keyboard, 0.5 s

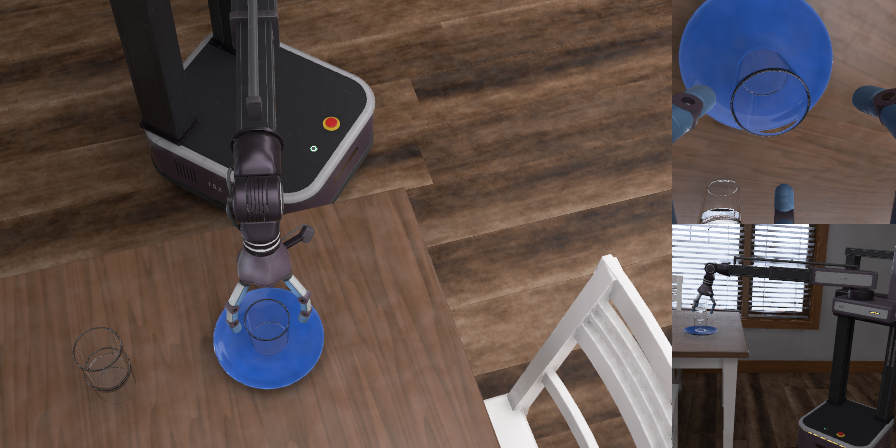R -105 1418 691, 1 97 -25, 17 -24 -95, 112, tips 0 -64 147, 55 32 146, -56 32 146. Camera 2327, 1 86 51, 100 -1 0

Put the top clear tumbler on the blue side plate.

> r24 i1
